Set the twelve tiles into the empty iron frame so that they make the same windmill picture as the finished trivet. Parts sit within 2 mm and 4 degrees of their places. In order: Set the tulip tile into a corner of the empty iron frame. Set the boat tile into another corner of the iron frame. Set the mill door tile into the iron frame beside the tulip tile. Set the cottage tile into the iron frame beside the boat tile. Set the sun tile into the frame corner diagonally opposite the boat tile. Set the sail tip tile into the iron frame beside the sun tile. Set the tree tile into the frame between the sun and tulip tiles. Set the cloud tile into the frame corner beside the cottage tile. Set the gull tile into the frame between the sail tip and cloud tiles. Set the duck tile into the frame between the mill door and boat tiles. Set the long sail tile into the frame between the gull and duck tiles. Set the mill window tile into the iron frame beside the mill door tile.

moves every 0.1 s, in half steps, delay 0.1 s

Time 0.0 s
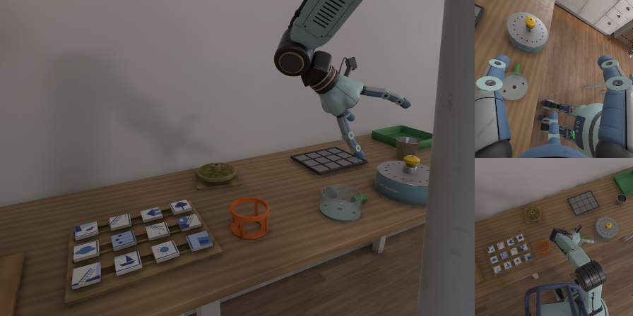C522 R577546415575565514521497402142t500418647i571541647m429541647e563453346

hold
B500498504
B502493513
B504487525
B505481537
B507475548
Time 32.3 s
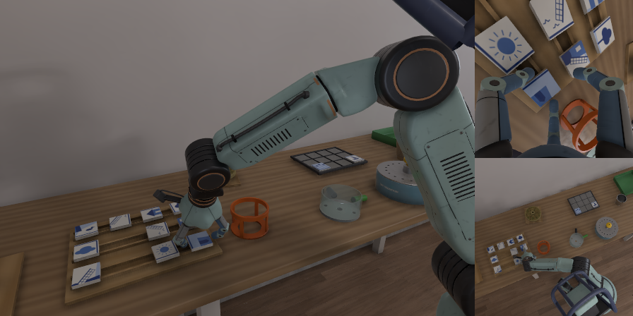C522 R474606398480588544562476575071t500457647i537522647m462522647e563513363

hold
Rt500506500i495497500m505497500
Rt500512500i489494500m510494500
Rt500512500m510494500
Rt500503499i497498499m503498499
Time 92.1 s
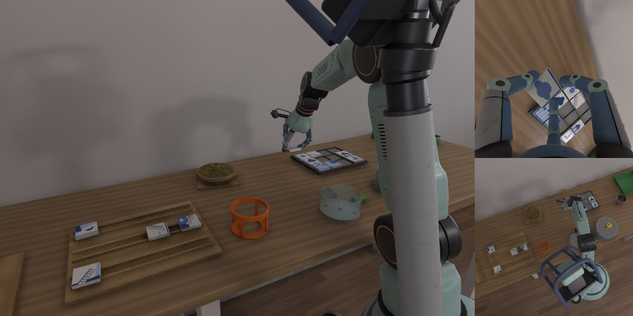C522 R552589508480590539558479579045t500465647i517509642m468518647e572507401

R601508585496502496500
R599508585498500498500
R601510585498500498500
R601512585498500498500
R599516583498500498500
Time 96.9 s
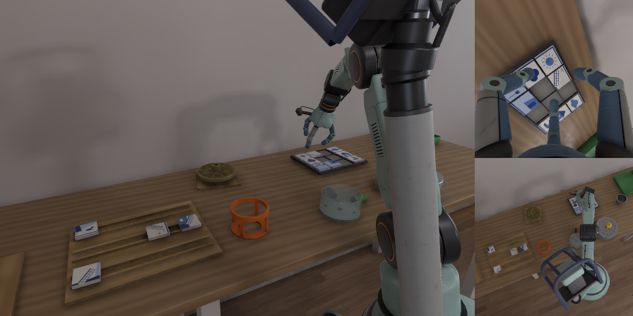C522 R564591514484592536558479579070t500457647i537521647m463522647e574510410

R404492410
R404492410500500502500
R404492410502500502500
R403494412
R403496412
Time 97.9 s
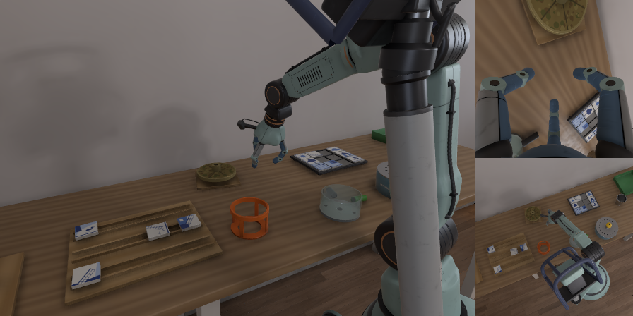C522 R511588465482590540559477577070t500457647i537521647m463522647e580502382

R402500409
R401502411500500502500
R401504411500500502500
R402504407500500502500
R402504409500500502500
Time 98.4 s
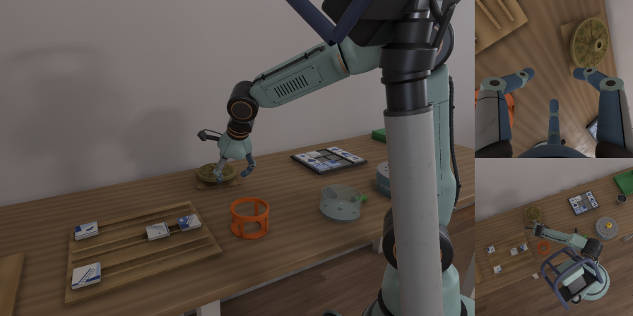C522 R488589443481589542560476577070t500457647i537521647m463522647e576504388

R402506409502500502500
R404508410
R404510410500500502500
R403514412500500502500
R409518418502500502500
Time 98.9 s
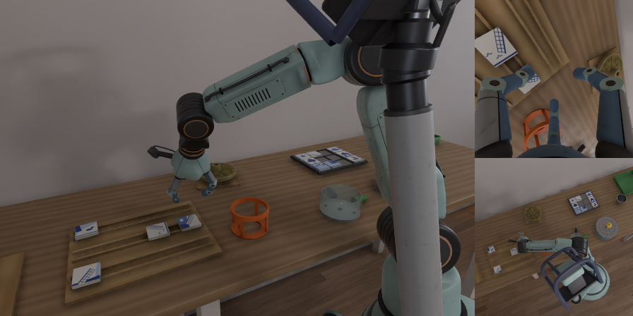C522 R461591418481588543560476576070t500457647i537521647m463522647e556510390

R421524427
R445530446
R470534472500500502500
R489526489
hold
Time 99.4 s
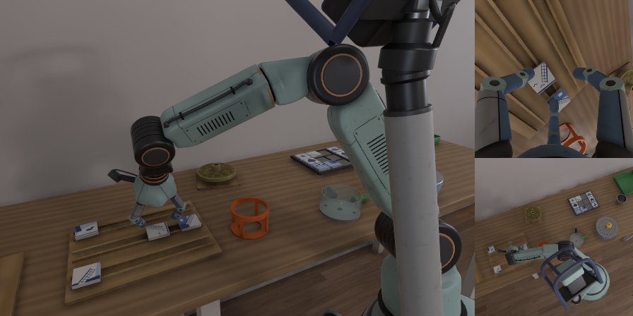C522 R448598406480587544561476575070t500457647i537521647m463522647e542516386

R500502500
hold
hold
R495520508500502500500
R491540515
R493540512500502498500
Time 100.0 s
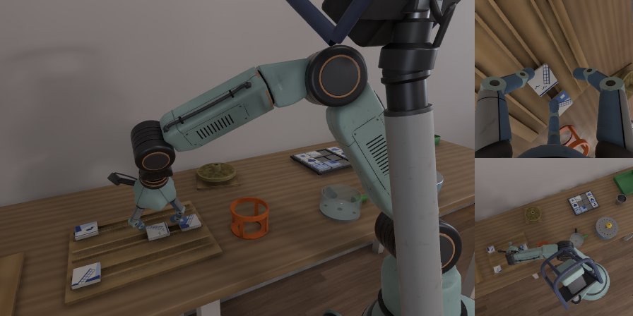C522 R447601407480587544562476575070t500457647i537521647m463522647e540517387

R498526504
R500514500
hold
hold
Rt500506500i495497500m505496500
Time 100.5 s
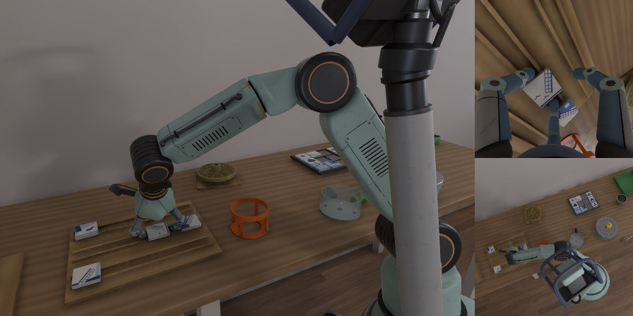C522 R447606408481588544562476575070t500457647i537521647m463522647e538518387

Rt500512500i490494500m510493500
Rt500512500i490494500m510494500
Rt500502499i497498499m504498499
Rt500504498i495497498m508493497
Rt500509496i491495496m513489494
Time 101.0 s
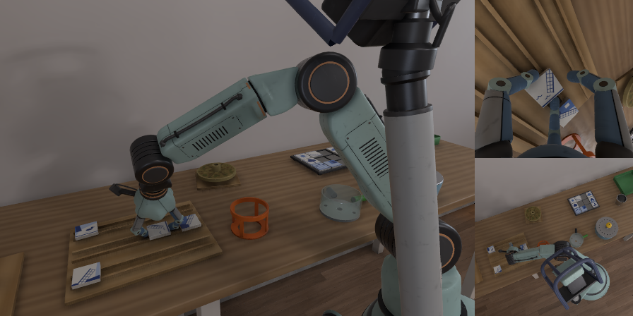C522 R447606408481588544562476575054t500463647i528516646m469520647e538518387

Rt500511497
Rt500514496i491495497m513488495
Rt500513497i495497499m510487496
Rm510486496
Rm510485496
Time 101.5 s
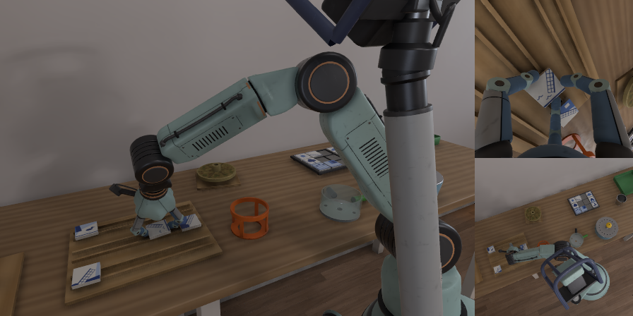C522 R447606408481588544562476575044t500465646i517510642m472521646e538518387

R500498500
R502484502
R508468507500498500500m510484496
R528458526498490500500
R551456549496482500500m509483495
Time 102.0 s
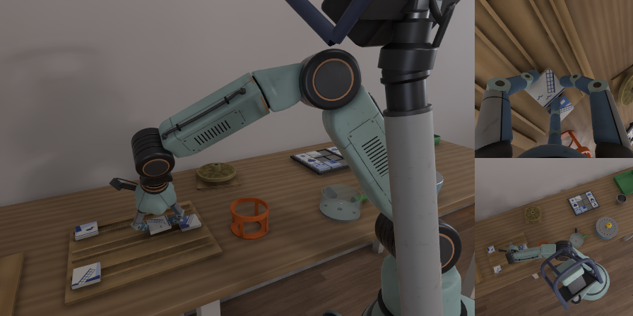C522 R449601411480588543560476577044t500465646i517509642m471520646e543516388

R573462573496476498500
R587472584496472498500
R592480590496470498500
R594484592496470496500
R592486590496468496500
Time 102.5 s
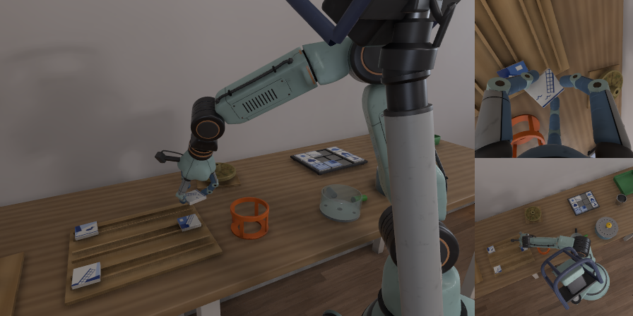C522 R472594433471590534537478590044t500465647i517509642m470519647e568506391

R594488590496468496500
R594492592496468496500
R594494592498468494500
R594494592498468494500
R594496590498468494500
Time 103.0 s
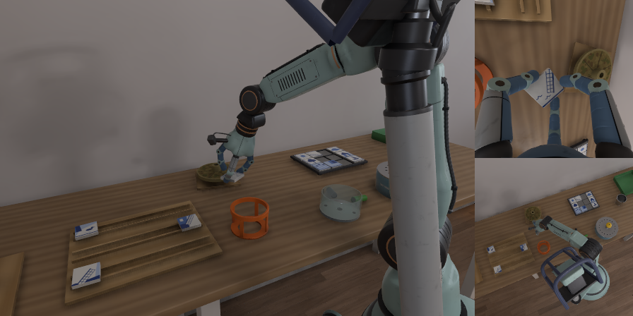C522 R498591457466592521508481598044t500465647i517509642m470519647e576503387

R592498590498468494500
R594500592498468494500
R594500590498468494500m510483495
R596502590500466494500
R596502590500466494500
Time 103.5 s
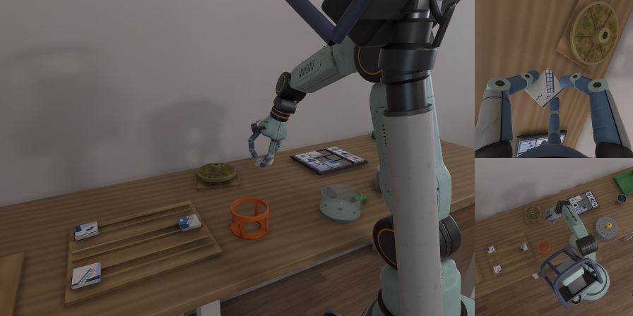C522 R524591481466594509477483596044t500465647i517509642m470519647e571506397

R595502588500468494500
R597504588500468494500
R597506588500468494500
R595508588501468492500
R593508588503468492500
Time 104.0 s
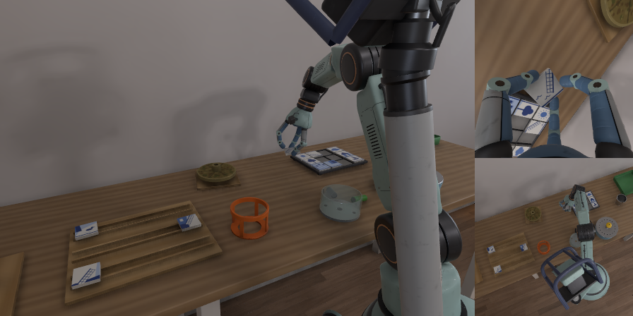C522 R550592505470595498449485585044t500464647i517509642m469519647e573516421

R595510588502470494500
R597512588502470494500
R595516586502468494500
R593518584502470494500
R583526576502474496500
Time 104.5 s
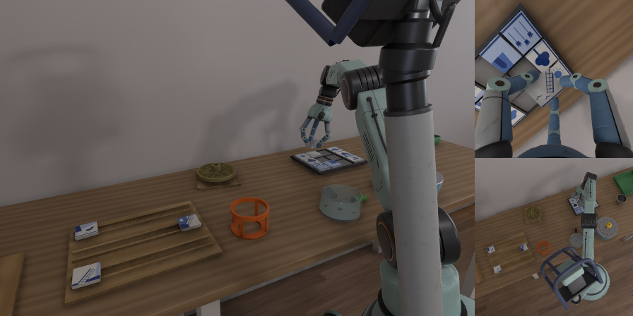C522 R576595528476597491426488566044t500465647i517509642m469519647e584536447

R566534562502478496500
R540536539502486498500
R517532517
R504518504
R500506500502500498500
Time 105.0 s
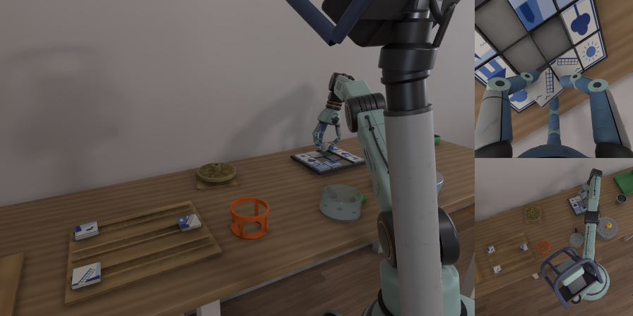C522 R586603537478597489419488557044t500464647i517509642m469519647e591551458

R498500500
hold
hold
hold
R500510498
R500518496500502500500
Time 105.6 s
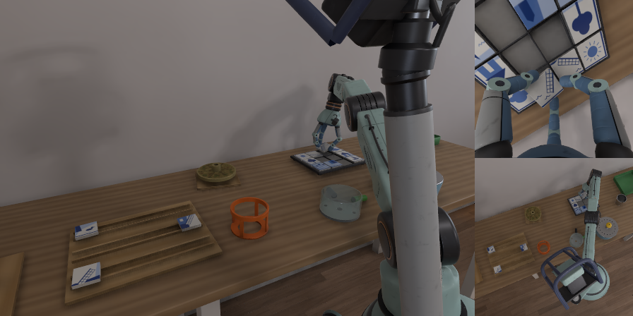C522 R586604537479597490419488557044t500464647i517509642m469519647e590549457

R500518498
R500514500
hold
R500502500
hold
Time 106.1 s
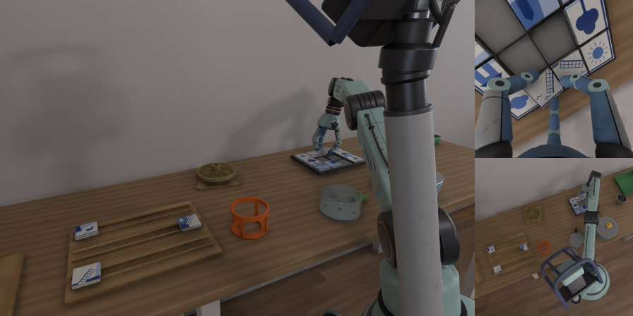C522 R586607536479597490419488558044t500464647i517509642m469519647e590549456

hold
Rt500506498m506493498
Rt500501500m501500500
Rt500498500i502501500m498501500
Rt500496500i504502500m496501500
hold
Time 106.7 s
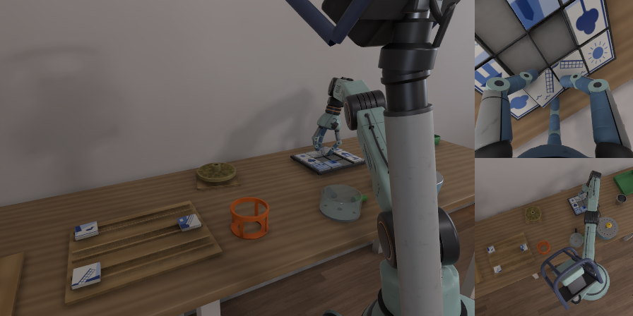C522 R586607536479597490419488558049t500461647i518510642m468521647e590549456

hold
R500500500t500501500
Rt500502500m498501500
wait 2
R498484498t500495500i513507503m494503500
R490466493i515509504m493503500
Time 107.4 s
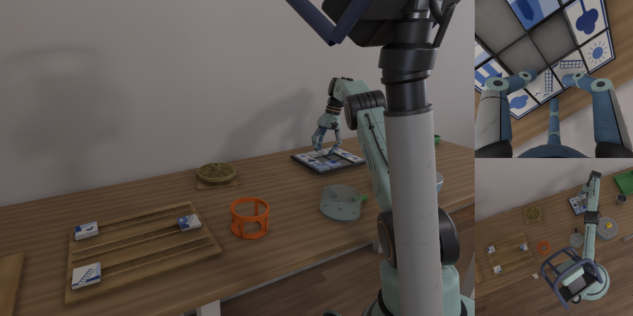C522 R586605536479597490419488558060t500459647i526515644m463522647e590548456

R467454478498500502500i513508503m497501500
R442452460498500504500i507505502m501499500
R418458443498500506500i504502501
R400466429498498506500
R393476425496498506500i502501500
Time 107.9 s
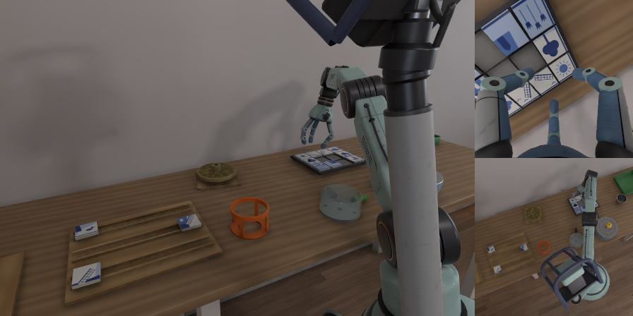C522 R569595524476596489419486557071t500457647i537521647m462522647e581534445

R391480423496500506500i501501500
R393484423495500508500
R393488423
R393490425495498508500
R393490425495498508500
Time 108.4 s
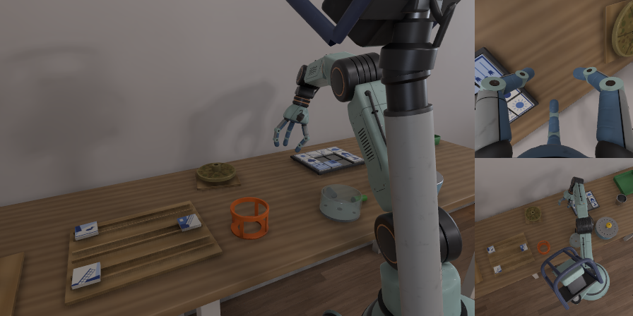C522 R539591503470594486420483557071t500457647i537522647m462522647e569521427

R393492425495500508500
R393492423495500508500
R393492423
R393494425498498506500
R393496425495498508500
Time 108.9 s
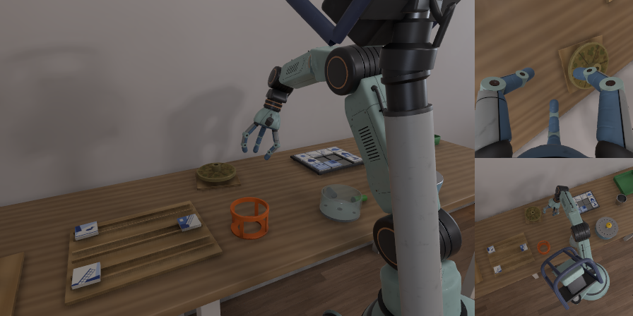C522 R509589483466592483420481557071t500457647i537522647m462522647e563515415

R391496423495500508500
R391496425495500508500
R391498425495498508500
R391500425497498508500
R393500425497500508500
